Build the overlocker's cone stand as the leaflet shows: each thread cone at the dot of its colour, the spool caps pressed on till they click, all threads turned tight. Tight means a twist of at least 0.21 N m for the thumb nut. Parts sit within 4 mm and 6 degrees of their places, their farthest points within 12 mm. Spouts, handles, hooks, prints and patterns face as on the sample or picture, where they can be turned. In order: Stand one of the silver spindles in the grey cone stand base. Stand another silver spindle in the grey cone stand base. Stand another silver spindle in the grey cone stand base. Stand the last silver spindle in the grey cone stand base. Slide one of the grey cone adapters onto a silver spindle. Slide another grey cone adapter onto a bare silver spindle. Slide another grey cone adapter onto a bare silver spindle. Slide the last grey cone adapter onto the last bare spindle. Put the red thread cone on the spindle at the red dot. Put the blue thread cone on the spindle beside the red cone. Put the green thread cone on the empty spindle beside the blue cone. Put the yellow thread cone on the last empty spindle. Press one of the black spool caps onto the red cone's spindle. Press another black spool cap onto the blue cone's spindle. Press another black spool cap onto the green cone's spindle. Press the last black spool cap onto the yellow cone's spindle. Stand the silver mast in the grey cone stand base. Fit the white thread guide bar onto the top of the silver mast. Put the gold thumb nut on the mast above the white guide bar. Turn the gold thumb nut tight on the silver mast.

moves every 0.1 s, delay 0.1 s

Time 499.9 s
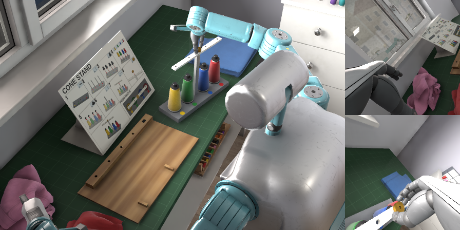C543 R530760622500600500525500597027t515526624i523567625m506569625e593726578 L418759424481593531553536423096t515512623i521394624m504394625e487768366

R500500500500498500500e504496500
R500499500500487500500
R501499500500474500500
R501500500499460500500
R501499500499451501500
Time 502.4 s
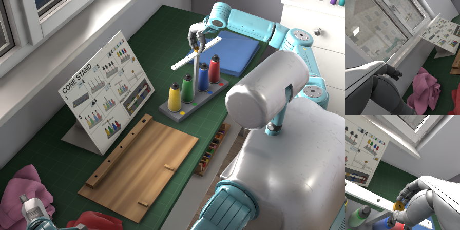C543 R530760622500600499456501590020t514530624i523565625m506566625e611727579 L418759424481593531553536423096t515512623i521394624m504394625e487768366

R499500501501549500500t501506499i500497500m500497499
R500500500500541500500t500500499i500501500m500501500
R500500500500527499500t500499500
R500500500500512499500t500499500i500502500m500502500
R500500500500503500500t500498500i500502500m500502500
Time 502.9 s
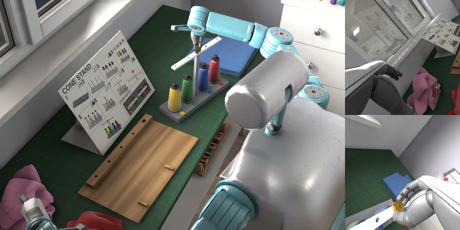C543 R530760622500600500523500597024t514528624i524566625m506567625e594726578 L418759424481593531553536423096t515512623i521394624m504394625e487768366

Rt500497500i500504500m500503500
Ri500502500m500502500
R500500500500497500500t501497500
R500500500500486500500t501497500i500501500m500501500
R500499500500472500500
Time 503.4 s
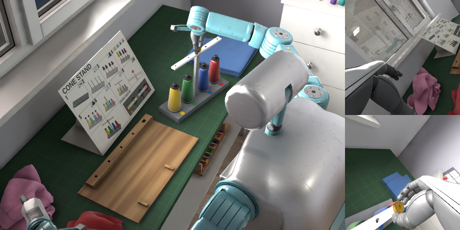C543 R530760622500600500521500598030t514525624i524569625m506570625e594726578 L418759424481593531553536423096t515512623i521394624m504394625e487768366

R500499500500459500500i500502500e537499503
R500499500500450500500m500501500
R501499500499446500500
R501500500499445500500
R500499500500446501500
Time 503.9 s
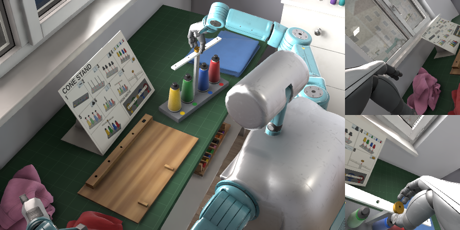C543 R530760622501600499445501583033t515523624i524571625m506571625e610726579 L418759424481593531553537423096t515512623i521394624m504394625e487768366

R500500500500447501500
R500500501500448501500
R500501501500449501500t501501500i500499500m500498500
R500501500500455501500t501506500i500494500m500493500
R500502499500463500500t500510500i500490500m500489500
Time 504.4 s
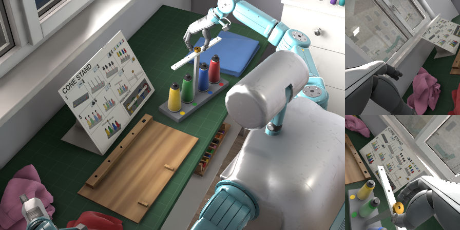C543 R530760622500600499400500507032t515523624i524571625m506570625e609728579 L418759424481593531553536423096t515512623i521394624m504394625e487768366

R500501499501478500500t500500501i500500501m499500500
R500500500501494500500t500503499i500501500m500500499
R500500501500512500500t501509497i499499499m500497498e516499501
R500500501500526499500t501514496i499493498m500492498
R500500500500538499500t500509498i499495499m500494499
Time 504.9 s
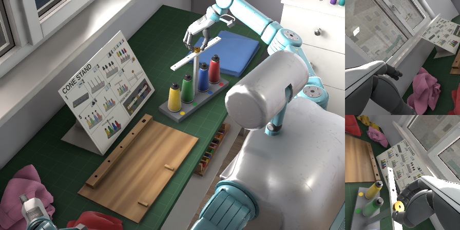C543 R530761622500600500400500492021t515530623i524566625m506566625e602728579 L418759424481593531553536423096t515512623i521394624m504394625e487768366

R500500500500546500500t501509498i500495499m500494498
R500500499500550501500t501511498i499494499m500494498
R500500499500552501500t502513497m500493498
R499500500500553501500
R499500500500554500500i499494498
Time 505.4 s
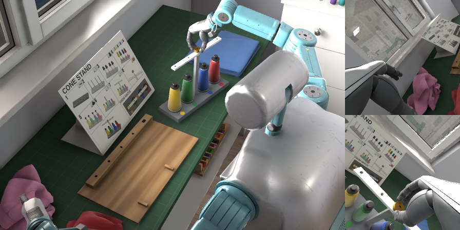C543 R530761622500600500427500569020t515530624i524565625m506565625e614727579 L418758424481593531553536423096t515512623i521394624m504394625e487768366

R499500501500554500500e470494501
R499500501500554500500t502512497
R500500500500549500500t501505499i500498500m500497499
R500500500500540500500t500500499i500501500m500501500
R500500500500526500500t500499500i500501500
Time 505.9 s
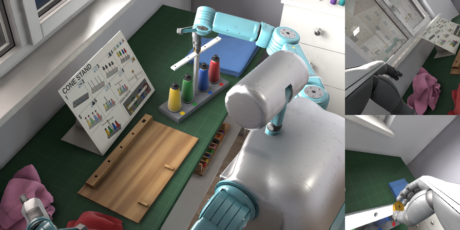C543 R530760622500600500509500600021t515529624i524565625m507565625e600725579 L418759424481593531553536423096t515512623i521394624m504394625e487768366

Rt500499500i500502500m500502500
Rt500498500i500503500m500502500
Rt501496500i500504500m500504500
Rt501495500m500504500
Ri500502500
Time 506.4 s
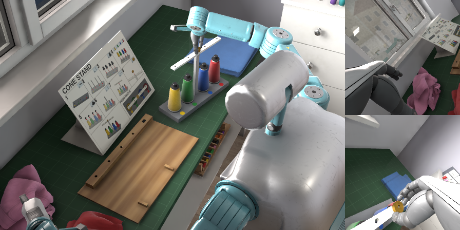C543 R530760622500600500524500597029t515526624i524570625m507569625e594725578 L418759424481593531553536423096t515512623i521394624m504394625e487768366

R500500500500497500500m500502500
R500499500500485500500
R500499500499471500500e528498503
R500499500499458500500
R500499500500449500500
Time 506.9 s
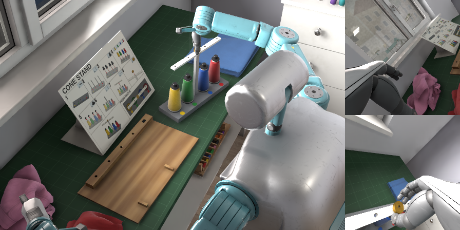C543 R530760622500600499496501600033t515523624i524571625m507571625e599725579 L418758424481593531553537423096t515512623i521394624m504394625e487768366

R500499499500446500500
R501499500500445501500
R500500500500446501500
R500500501500448501500
R500500501500448501500
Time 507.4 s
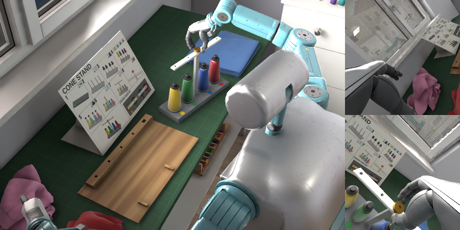C543 R530760622501600500417501555033t515523624i524571625m507571625e614727579 L418759424481593531553537423096t515512623i521394624m504394625e487768366

R500501500500449500500t500502500i500498500m500497500
R499502500500455500500t500507500i500492500m500491500e466496500
R499502499500464501500t500503500i500497500m500497500
R500500500500480501500t500505500i500498500m500498499
R500500500500496500500t501510498i499497499m500497498
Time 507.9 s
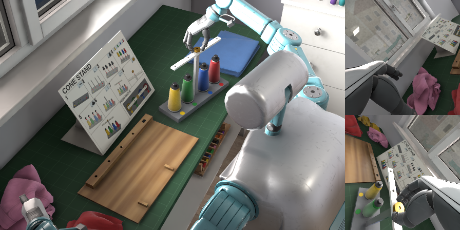C543 R530761622499600499402499483025t515527624i524566625m507566625e601727579 L418759424481593531553536423096t515512623i521394624m504394625e487768366

R500500500501514499500t501515496i499494498m499493497
R500500500501527499500
R501500500500539500500t501512497i500495499m499492498
R501500500500547500500
R500500500500551500500
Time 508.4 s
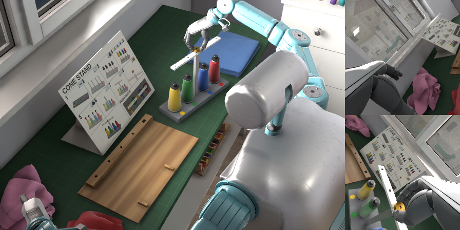C543 R530761622500600500403500523019t515531623i524563624m506566625e609728579 L418758424481593531553536423096t515512623i521394624m504394625e487768366

R500500500500552501500t501513496i499495499m500491497
R500500500500552501500e496494500
R500500500499553500500
R499500500499555500500
R499500500500555500500t501511497m500492498
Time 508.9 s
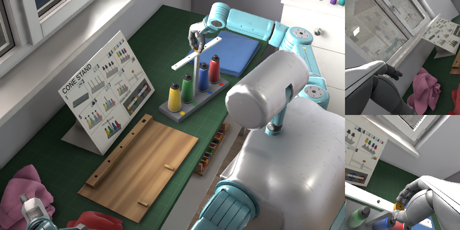C543 R530761622500600499459501591019t515531624i524563625m506566625e611726579 L418758424481593531553536423096t515512623i521394624m504394625e487768366

R500500500501548500500t500505499i500498500m500497499
R500500500500538500500t500499500i500501500m500501500e467495496
R500500500500524500500t500499500
Rt500499500i500502500m500502500
Rt500498500i500503500m500502500
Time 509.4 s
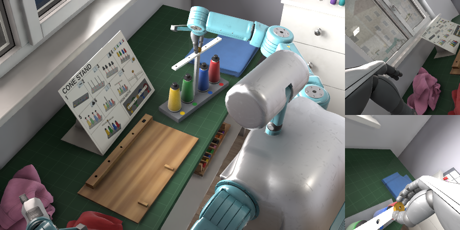C543 R530760622500600500524500597022t515529624i524564625m506567625e594724578 L418759424481593531553536423096t515512623i521394624m504394625e487768366

Rt501495500i500505500m500504500
Rt500495500i500505500
Rt500496500i500504500m500502500
R500500500500494500500
R500499500500482500500
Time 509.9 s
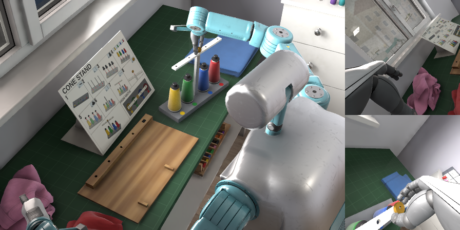C543 R530760622500600500524500597032t515523624i524570625m506571625e594724578 L418759424481593531553536423096t515512623i521394624m504394625e487768366

R501499500499468500500
R501499500499456500500i500501501
R501499500500449500500
R501499500500446501500
R501500500500445501500e526501499
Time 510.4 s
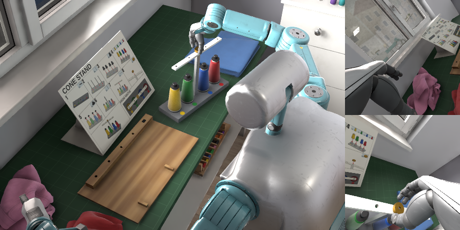C543 R530760622501600500457501590033t515523624i524571626m506571625e608726579 L418759424481593531553537423096t515512623i521394624m504394625e487768366

R501500500500446501500
R500499500500448501500
R500500500500448501500
R500501500500450500500t500503501i500494500m500496500
R500502500500457500500t500508501i500493500m500490500
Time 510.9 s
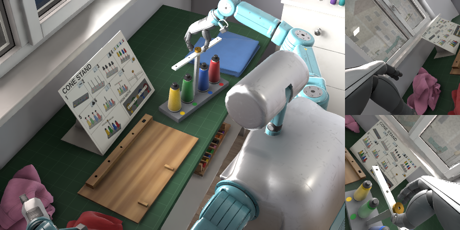C543 R531760622500600500402500518033t515523624i524571626m506571625e612727579 L418758424481593531553536423096t515512623i521394624m504394625e487768366

R500502499500467500500t500510500i500493499m500492500
Rt500503500i500493500m500494500
R500500500501500500500t500504498i500497499m500498498
R500500501501516500500t500510497i499495499m500495498
R500500501500529500500t501517495i499494498m500493497
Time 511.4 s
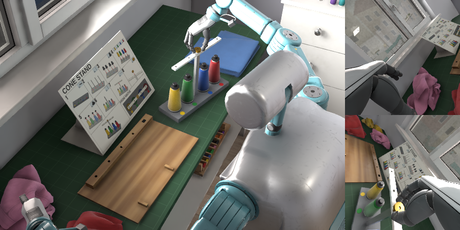C543 R530761622500600500401500486021t516527625i524563626m506564625e601727579 L418759424481593531553536423096t515512623i521394624m504394625e487768366

R500500500500541500500t501517495i499494498e534497500
R500500500500548500500t502514496m499491497
R500500500500551500500t502515496i499494498m499490496
R499500500499552501500
R499500500499553501500
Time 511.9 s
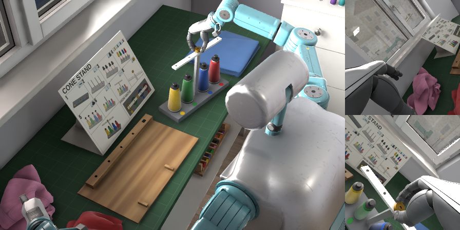C543 R531761622501600500419501559019t514530624i524562625m506565625e614726579 L418758424481593531553536423096t515512623i521394624m504394625e487768366

R499500500500554500500
R499500501500554500500e468494501
R499500501500553500500t502512497i499496499m500493498
R499499500500546500500t501504499i500499499m500498499
R499499500500537499500t500499500i500501500m500501500
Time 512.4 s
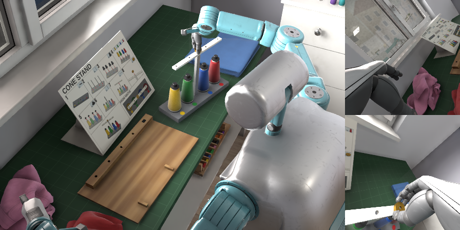C543 R530761622500600500499500600019t514529624i524562625m506565626e603724579 L418759424481593531553536423096t515512623i521394624m504394625e487768366

R500500500500522499500t500499500i500501500m500501500
Rt500498500i500502500m500501500
R501500500500501500500t500498500i500503500m500502500
Rt500494500i500507500m500505499
Rt501495500
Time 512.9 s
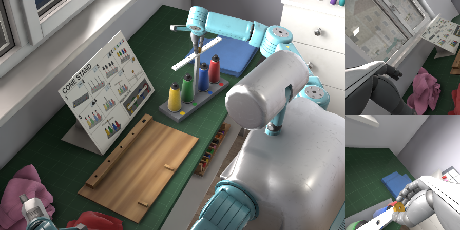C543 R530761622500600500525500597025t514527624i524565625m506568626e594724578 L418758424481593531553536423096t515512623i521394624m504394625e487768366

Ri500505500m500503500
R500500500500493500500
R500499500500481500500
R501499500500466500500
R501499499500454500500e539500503
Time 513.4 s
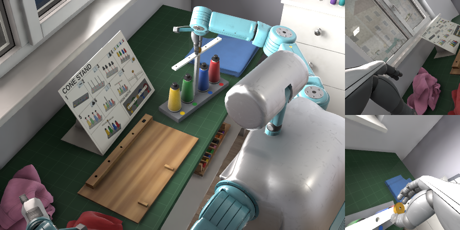C543 R530760622500600500507500600034t515522624i524571625m506572625e597724578 L418759424481593531553536423096t515512623i521394624m504394625e487768366

R501499499499448500500
R501499499499446501500
R501500500500446501500
R501500500500447501500
R501500501500448501500
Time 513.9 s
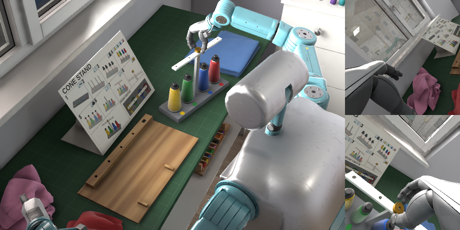C543 R531760622501600500425501566034t515522624i524571625m506572626e614726579 L418759424481593531553537423096t515512623i521394624m504394625e487768366

R501501501500448501500
R500502500500450500500t500505500i500497500m500495500
R500501499500457500500t500510500i500491500m500489500
R500501498501469500500t500502499i499500500m500499499
R500500499501485500500t500506499i499499500m500498499
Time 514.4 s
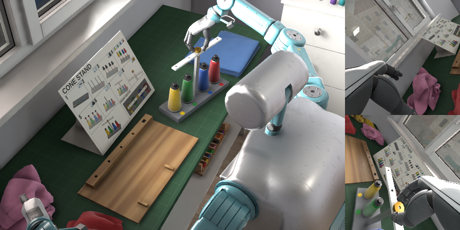C543 R531761622500600499401500489023t515527625i524566625m506565626e605727579 L418759424481593531553536423096t515512623i521394624m504394625e487768366

R500500500500501500500t501510497i499498499m500497498e502496500
R500500501500518500500t501516496i499493498m500493497
R501500501500531500500t501513497m500493498
R500500501500542500500i500493499m499493498
R499500500500548500500
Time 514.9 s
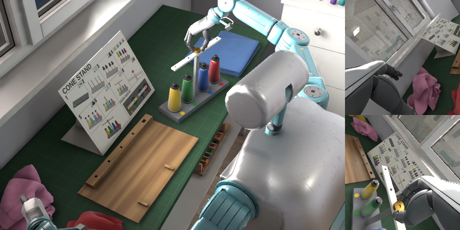C543 R531761622500600500401500511020t515531624i523566625m507566625e608727579 L418759424481593531553536423096t515512623i521394624m504394625e487768366

R499500500500551500500t502513497m499492498
R499500500500552500500t502514496i499493498
R499500500500553500500
R499500501500554501500e479493501
R499500501500555501500
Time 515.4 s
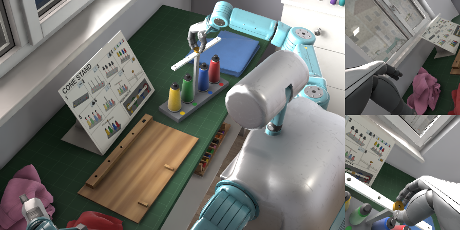C543 R530761622501600500448501585019t515531624i524565625m506565625e613726579 L418759424481593531553536423096t515512623i521394624m504394625e487768366

R499500501500553500500t502510497i499495499m500495498
R499500501500545500500t500503500i500499500m500498500
R499500500500534500500t500499500i500501500m500501500
R500500500500519500500t500499500i500501500m500501500
Rt501499500i500502500m500502500
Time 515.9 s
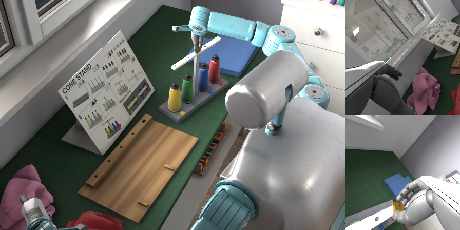C543 R530760622499600500522500598022t514529624i524566625m506566626e596724578 L418759424481593531553536423096t515512623i521394624m504394625e487768366

Rt501498500i500503500m500502500
Rt501495500i500505500m500505500
Rt500494500i500503500
Rt500496500
R500500500500493500500
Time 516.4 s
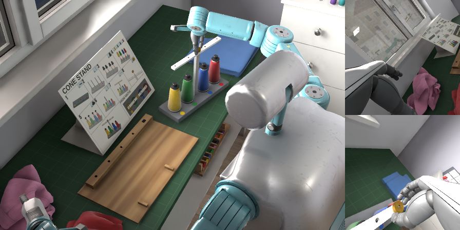C543 R530761622500600500524500597033t515523624i524571625m506571626e594724578 L418759424481593531553536423096t515512623i521394624m504394625e487768366

R500499500500480500500
R500499500500465500500m501500500e530499504
R500499500500454500500
R500499500500447500500
R500499500499445500500
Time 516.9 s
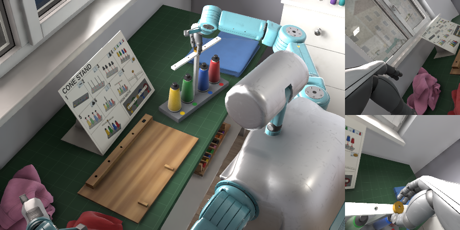C543 R530760622500600500471500596034t515523624i524571625m507571626e605724579 L418759424481593531553536423096t515512623i521394624m504394625e487768366

R500500500499446501500
R500500501500447501500
R500500501500448501500e497501500
R500501501500448501500
R500500500500451501500t500505500i500495500m500494500
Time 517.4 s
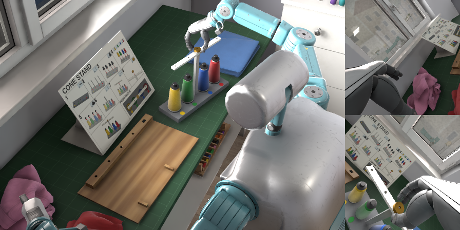C543 R530760622500600499405501533034t515523624i524571625m507571626e613726579 L418758424481593531553537423096t515512623i521394624m504394625e487768366

R499502500500458501500t500511500i500490500m500489500
R499501499501470500500t501504500i499499500m500498500
R500501499t501508498i499497499m499497498
R501501500500504499500t501513496i499496498m499495497
R501500501500519500500t500511497
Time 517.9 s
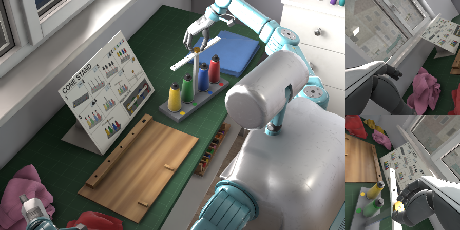C543 R530761622500600500402500481022t516529624i524566625m506566625e599726579 L418759424481593531553536423096t515512623i521394624m504394625e487768366

R500500501500532500500t500508498
R500500500500543500500
R500500499500549500500t501509498m500493498e528494499
R500500499500551500500t501511497i499495499m500492497
R500500499500552501500t501513496
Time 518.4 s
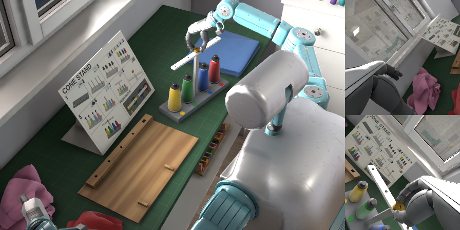C543 R530761622501600500411501546020t515530624i524564624m506566625e613726579 L418759424481593531553536423096t515512623i521394624m504394625e487768366

R500500500500553501500i499495499
R499500501500554500500t501514496i499494499m500492497
R499500501500555500500
R500500500500552500500t501509498i499496499m500494498e460493499
R500500500500544500500t500502500i500499500m500499500
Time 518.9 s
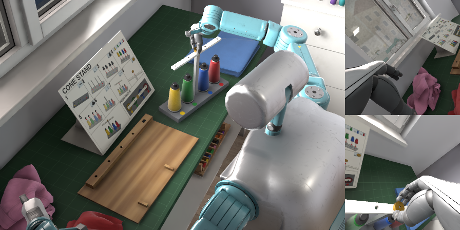C543 R530761622500600500485500599020t515530624i524564625m506566625e606724579 L418759424481593531553536423096t515512623i521394624m504394625e487768366

R500499500500533500500t500499500i500501500m500501500
R500500500500518500500t500499500i500502500m500502500
Rt501499500i500503500m500502500
Rt501498500i500503500m500502500
Rt501496500i500504500m500503500
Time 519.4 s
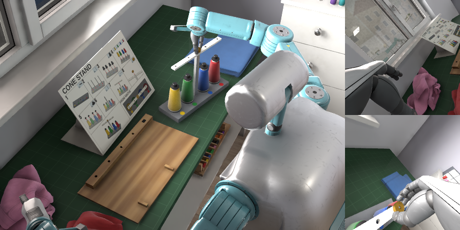C543 R530761622500600500524500597025t514528624i524567625m506568625e594723578 L418759424481593531553536423096t515512623i521394624m504394625e487768366

Ri500502500
Rt500497500i500502500
R500499500500492500500t500498500
R500499500500480500500i500502500
R501499500500465500500
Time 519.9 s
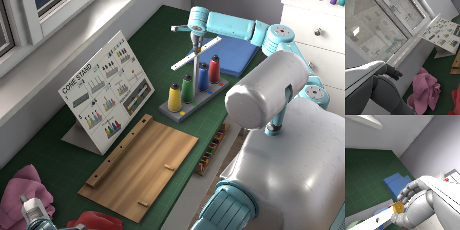C543 R530761622500600500517500599032t515523624i524570625m507571625e595723578 L418759424481593531553536423096t515512623i521394624m504394625e487768366

R501499500500454500500t500499500
R501499499499448500500e540502500
R500499499499446500500
R500499500500446501500
R500500501500447501500
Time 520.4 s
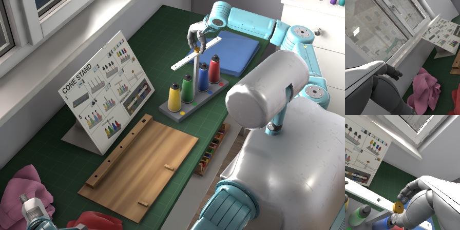C543 R530760622501600499437501578033t515523624i524571625m507571625e612724579 L418758424481593531553537423096t515512623i521394624m504394625e487768366

R500501501500447501500
R500501500500447501500
R500501500500451501500t500505500i500496500m500495500
R499501500500458500500t500511500i500490500m500489500
R499501499500471500500t500503500i500499500m500499500
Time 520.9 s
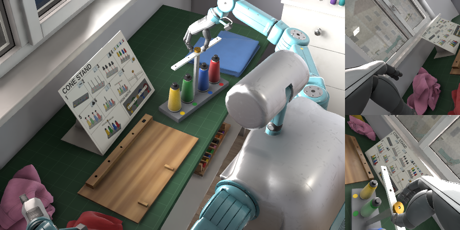C543 R530761622500600499400500499029t515525624i524569625m507568625e608727579 L418759424481593531553536423096t515512623i521394624m504394625e487768366

Rt501507498i499498499m500498498
R501501500501504500500t501511496i499497498m500496497
R501500501501519500500t501514496i499494499m500493498e525498502
R501500501500532499500m499493498
R500500500500542500500t501509498
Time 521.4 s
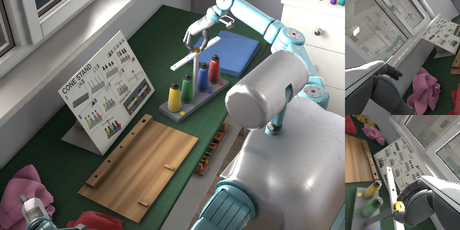C543 R530761622500600500400500499020t515531623i523565625m507566625e604726579 L418759424481593531553536423096t515512623i521394624m504394625e487768366

R500500500500548500500t501508498i500497499
R500500500500551500500t501510498i500496499
R499500500500552501500t501512497m500493498
R499500500500553501500
R499500500500554501500t502514496i499495499m500491497
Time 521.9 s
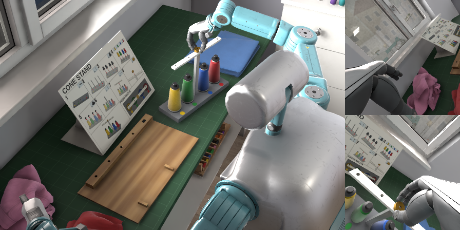C543 R530761622500600500434500575019t515531624i524564625m506566625e614725579 L418759424481593531553536423096t515512623i521394624m504394625e487768366

R499500501500555500500i499494499e467493500
R500500501500553500500t501509498i499496499m500494498
R500500501500545500500t500502500i500499500m500499500
R500500500500533500500t500499500i500501500m500501500
R500500499500518499500t500499500i500502500m500502500
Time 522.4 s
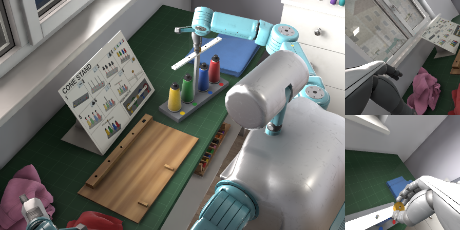C543 R530761622499600500515500599021t514529624i524564625m506566625e599723579 L418759424481593531553536423096t515512623i521394624m504394625e487768366

Rt500499500i500503500m500502500
Rt500498500i500504500m500502500
Rt500496500i500504500m500504500
Rt501496500m500502500
Rt501496500i500502500
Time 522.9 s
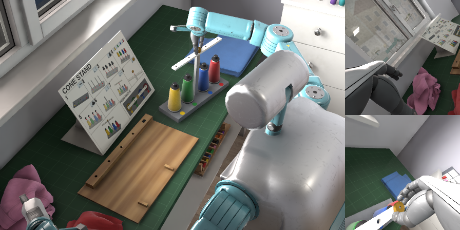C543 R530761622500600500525500597028t514526624i524569625m507571625e594722578 L418759424481593531553536423096t515512623i521394624m504394625e487768366

R500500500499491501500i500502500
R500499500499478501500t500498500
R501499501500463500500m500501500e533500504
R501499500500453500500
R501499499500447500500
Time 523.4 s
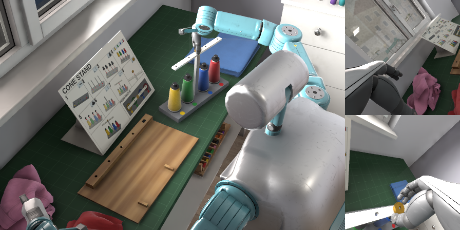C543 R530761622500600500487500599033t515523624i524571625m507571625e602723579 L418759424481593531553536423096t515512623i521394624m504394625e487768366

R501499499500445501500
R501499500500446501500
R501500501500447501500e510501499
R500501501500448501500
R500501501500448500500
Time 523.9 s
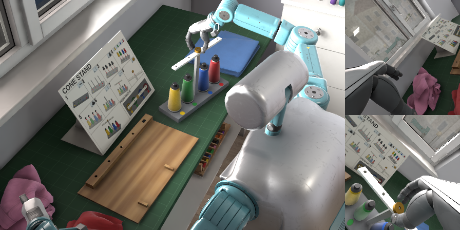C543 R531760622500600500412501547034t515523624i524571625m507572625e615725579 L418758424481593531553537423096t515512623i521394624m504394625e487768366

R500502500500451500500t500505500i500496500m500494500
R500501499500458501500t500511500i500490500m500489500
R500501499500472501500t500503499i500499500m500498499
Rt501506498i500499499m500499498
R500500500501506499500t501511496i499498498m500497497
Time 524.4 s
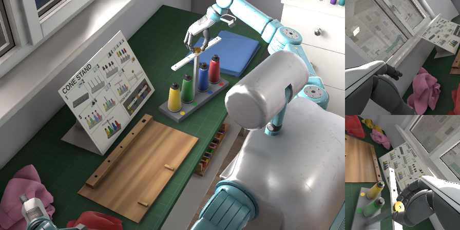C543 R531761622499600499402499481024t515527624i524566625m507566625e602726579 L418759424481593531553536423096t515512623i521394624m504394625e487768366

R500500500501521499500t501513497i499495499m499494498
R501500500500533500500i499495499
R500500500500543500500i499494499m500493498
R500500500500549500500t501511497i499493499m500493498e526494498
R499500500500552500500
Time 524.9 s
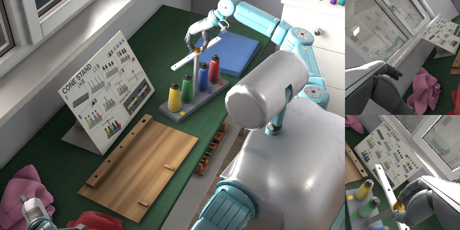C543 R531761622501600500405501531020t515531623i523566625m506566624e612726579 L418758424481593531553536423096t515512623i521394624m504394625e487768366

R499500500499552501500t501512497
R499500500500553501500
R499500501500554500500
R499500501500555500500e466493500
R499500501500552500500t501508498i500496499m500496499
